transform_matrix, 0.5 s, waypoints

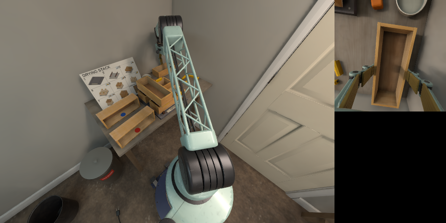R 914 -656 66, 0 -18 -98, 100 -1 0, 110. Base. Camera 36 156 690, 47 -45 -76, -69 -72 0
matrix: 0.008 1.000 -0.002 0.914 0.985 -0.008 -0.175 -0.656 -0.175 -0.001 -0.985 0.066; gripper: 0.110
base: 0.000 0.000 0.000

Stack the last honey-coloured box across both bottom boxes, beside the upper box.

matrix: -0.103 0.994 0.017 0.907 0.979 0.105 -0.175 -0.650 -0.176 -0.002 -0.984 0.114; gripper: 0.101
